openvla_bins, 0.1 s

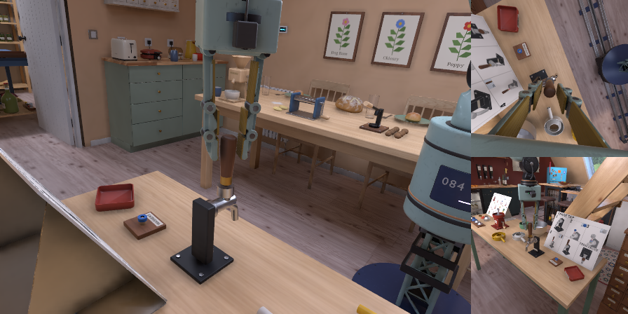R -13 -23 554, -7 93 37, 96 -4 28, 41. Camera 421, 7 -92 -37

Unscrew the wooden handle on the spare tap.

128 128 128 126 158 140 60
